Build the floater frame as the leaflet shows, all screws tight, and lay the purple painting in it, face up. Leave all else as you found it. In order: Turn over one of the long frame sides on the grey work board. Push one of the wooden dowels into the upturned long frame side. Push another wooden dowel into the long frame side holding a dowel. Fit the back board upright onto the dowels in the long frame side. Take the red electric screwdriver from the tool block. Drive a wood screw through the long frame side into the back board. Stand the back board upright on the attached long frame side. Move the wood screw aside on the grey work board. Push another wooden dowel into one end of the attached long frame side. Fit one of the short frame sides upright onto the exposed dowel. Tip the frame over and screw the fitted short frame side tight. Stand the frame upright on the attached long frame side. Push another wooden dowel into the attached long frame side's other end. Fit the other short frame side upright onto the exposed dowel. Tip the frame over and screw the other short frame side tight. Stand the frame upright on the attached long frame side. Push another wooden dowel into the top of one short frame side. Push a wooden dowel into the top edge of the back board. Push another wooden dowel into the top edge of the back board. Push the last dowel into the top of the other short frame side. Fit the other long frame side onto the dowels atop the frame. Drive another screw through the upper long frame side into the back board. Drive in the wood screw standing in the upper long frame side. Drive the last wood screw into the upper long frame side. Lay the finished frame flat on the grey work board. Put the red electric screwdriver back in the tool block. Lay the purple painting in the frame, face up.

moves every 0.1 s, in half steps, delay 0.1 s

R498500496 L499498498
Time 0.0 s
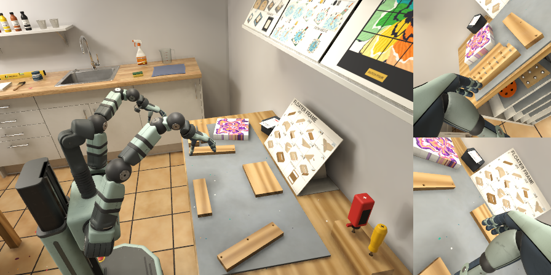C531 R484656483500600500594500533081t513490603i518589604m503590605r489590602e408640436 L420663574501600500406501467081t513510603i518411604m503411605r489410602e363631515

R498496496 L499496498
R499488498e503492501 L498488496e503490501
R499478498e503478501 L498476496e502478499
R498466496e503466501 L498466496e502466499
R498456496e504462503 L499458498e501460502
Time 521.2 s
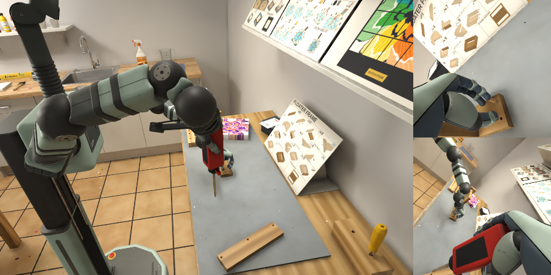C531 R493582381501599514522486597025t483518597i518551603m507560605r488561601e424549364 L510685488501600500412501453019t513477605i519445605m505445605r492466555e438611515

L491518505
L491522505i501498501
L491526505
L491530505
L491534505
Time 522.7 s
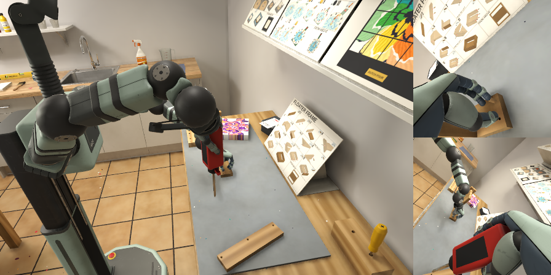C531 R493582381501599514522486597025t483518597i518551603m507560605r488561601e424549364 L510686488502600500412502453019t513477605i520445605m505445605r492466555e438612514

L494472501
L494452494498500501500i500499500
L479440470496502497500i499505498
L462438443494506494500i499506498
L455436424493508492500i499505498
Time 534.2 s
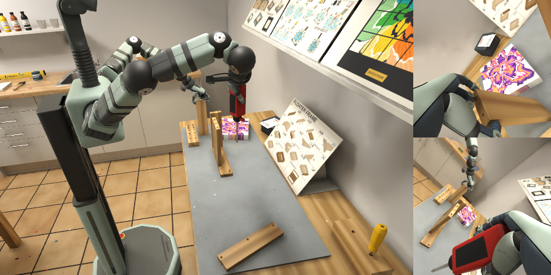C531 R515582446498599514504486599025t483518597i519550603m506561605r488561602e450549417 L483649594500600500401500486035t513493596i513428595m505463553r492465547e399565607

L503498460
L502498470
hold
hold
L496500502
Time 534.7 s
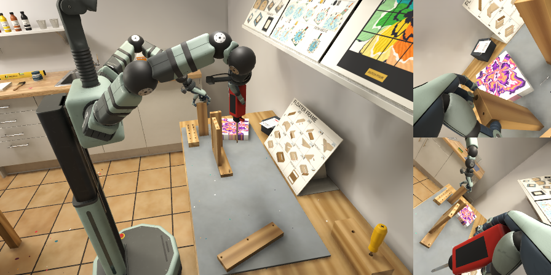C531 R515582446498599514504486599025t483518597i519550603m506561605r488561602e450549417 L485648586500600500401500486035t513494596i513428595m505463553r492465547e403563603

hold
hold
L499500498
L502500495
L501500493
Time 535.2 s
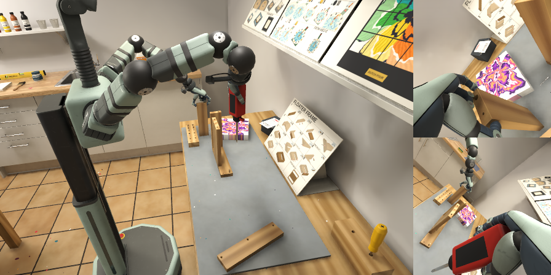C531 R515582446498599514504486599025t483518597i519550603m506561605r488561602e450549417 L485648586500600499401500486035t513494596i513428595m505463553r492465547e403563603

L502502495
L500504496
L499506498
L497508499
L496498502
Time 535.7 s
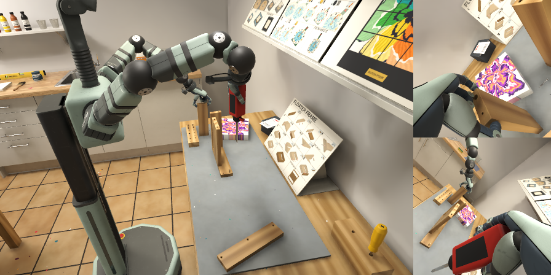C531 R515582446498599514504486599025t483518597i519550603m506561605r488561602e450549417 L486649584500600500401500486036t513494595i513428595m505463553r492465547e405563602

hold
hold
hold
hold
hold
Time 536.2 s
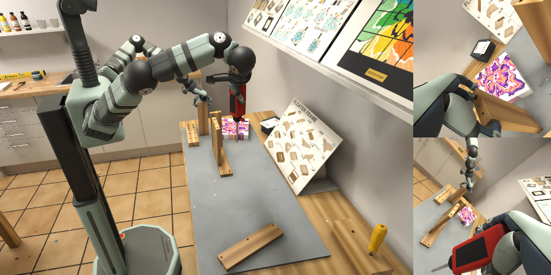C531 R515582446498599514504486599025t483518597i519550603m506561605r488561602e450549417 L485649585500600499401500486036t513494595i513428595m505463553r492465547e404563602

Lt500495500i500505500
Lt500499500i500501500
Lt500500501i500500501
Lt500501501i500499501
Lt500501502i500499502
Lt500501502i500499502
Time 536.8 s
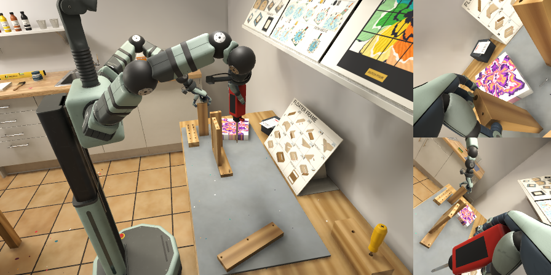C531 R515582446498599514504486599025t483518597i519550603m506561605r488561602e450549417 L485649585500600499401500486038t513496596i512427596m505463553r492465547e404563602

Lt499502504i500498504
Lt500502503
hold
Lt501500501
hold
L496496500
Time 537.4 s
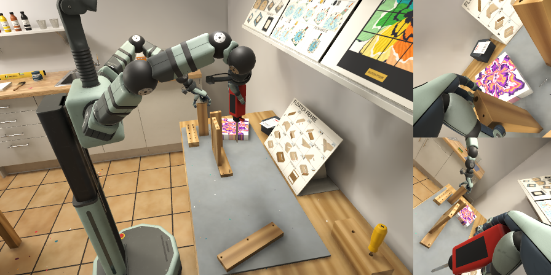C531 R515582446498599514504486599025t483518597i519550603m506561605r488561602e450549417 L485649585500600499401500486042t513499600i512424600m505463553r492465547e404563602

L496494500
L498494501
L498494501
hold
hold
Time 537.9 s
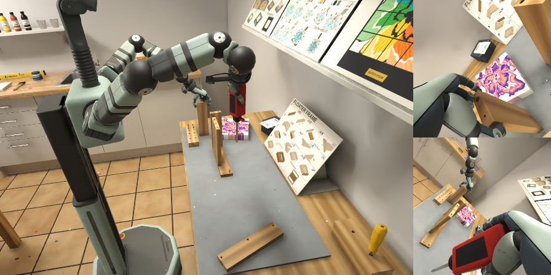C531 R515582446498599514504486599025t483518597i519550603m506561605r488561602e450549417 L485648585500600499401500486042t513498601i512424600m505463553r492465547e404562602

hold
hold
hold
hold
L498498501
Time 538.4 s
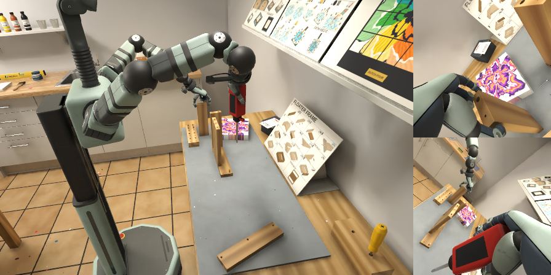C531 R515582446498599514504486599025t483518597i519550603m506561605r488561602e450549417 L485648585500600499401500486042t513498601i512424600m505463553r492465547e404562602

hold
hold
hold
L497478499
L497456499
L497446499
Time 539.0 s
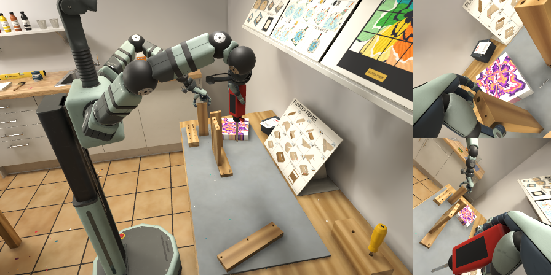C531 R515582446498599514504486599025t483518597i519550603m506561605r488561602e450549417 L486646585500600499401500486042t513498601i512424600m505463553r492465547e404561602

L496450500i501499501m500500501r500500501
L496468500t499500499i500499500m500500505r500501504
L496488502i500499500m500501506r500502505
Lt500501499i500499500m500501506r500502505
Lt500501500m500500505r500500505
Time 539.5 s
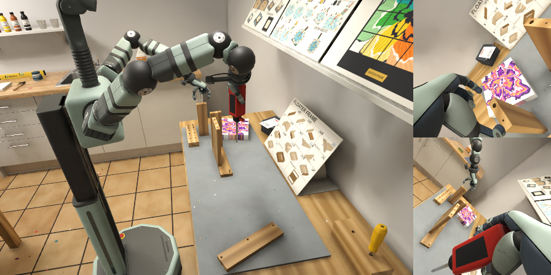C531 R515582446498599514504486599025t483518597i519550603m506561605r488561602e450549417 L485637584500600499401500486042t513498600i513423601m505463557r492466550e401557601

hold
hold
Rt524546482i498482491 Lr500500501
Lt500502501i500498502m500500506r500501502
Lt500506503i502494503m499496521r500502515
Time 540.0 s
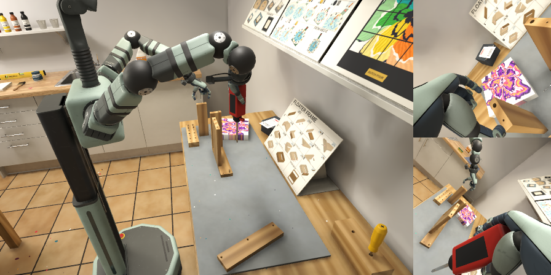C531 R515582446498599514504486599025t483518597i518551603m506561605r488561602e450549417 L486637585500600499401500486043t513499600i513422601m505464562r492466555e401557601

Ri499479489 Lt502508503i504492503m498476538r498485538
Lt502509502i504493502m499456536r498457544
Lt501505501i503496501m499455522r498445531
Ri497484492 Lt499504500i502497500m499469506r500460511
Lm500484500r500478499
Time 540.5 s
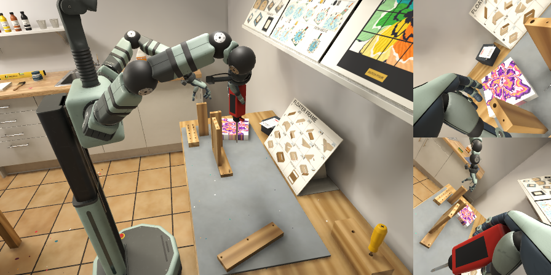C531 R515582446498599514504486599025t483518597i520550603m507561605r489561602e450549417 L486637585500600499401500486077t514509603i517412604m504427605r489432603e401557601

hold
Ri498482491 Lm500496500r500495499
L496498500502506499500t500492501i500503501m500505500r500503500
Ri499480490 L496498500502516499500t500489501i500507501m500510500r500508500
L496500502500526500500t500488501i500510501m500512500r500511500
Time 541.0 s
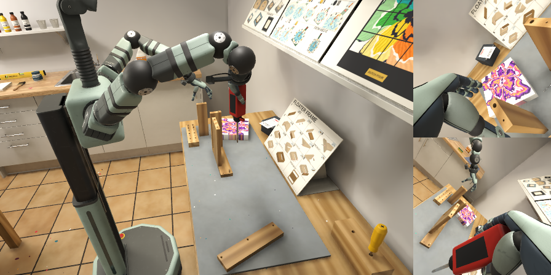C531 R515582446498599514504486599026t483518596i517551603m506561605r488561602e450549417 L486637585500600500401500487081t513509604i518411604m503412605r490411602e401557601

L496500502498532501500t500490500i500510500m500511500r500511500
Ri500479489 L496502500500536500500t500490500i500510500m500511500r500511500
L496500500499538498500t500494500i500510500m500505500r500510500
L496500500499540498500t500494500i500505500m500505500r500505500
Ri499480490 L496500502499540498500i500505500m500504500r500504500
